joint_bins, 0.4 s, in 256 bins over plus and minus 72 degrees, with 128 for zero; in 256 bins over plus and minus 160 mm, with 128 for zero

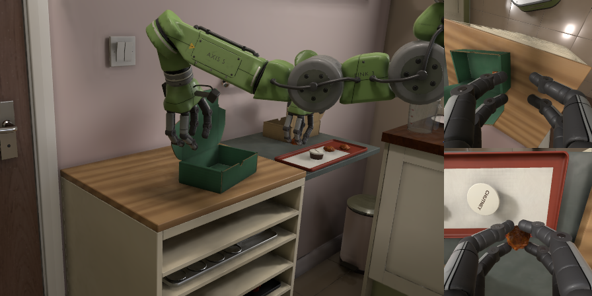R joints 26 -2 55 44 40 -117 -60, 504 -400 916, 4 -1 -100, 28 96 0, 5, tips 19 -12 146, 18 8 147, -18 17 146, -18 -18 146. L joints 7 14 52 44 82 -146 -34, 584 164 1039, -2 -38 -93, 6 92 -38, 29, tips 18 23 147, 18 -23 146, -18 -22 146, -18 23 146. Torso joints 819. Base. Camera 73 1050 1327, 42 -86 -29, -89 -45 5

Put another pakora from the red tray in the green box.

114 121 140 130 132 121 143 0 128 128 128 128 128 128 128 128 128 128 128 128 128 128 128 128 128 128 128 60 128 128 128 128 128 128 128 128 128 128 128 128 128 128 128 128
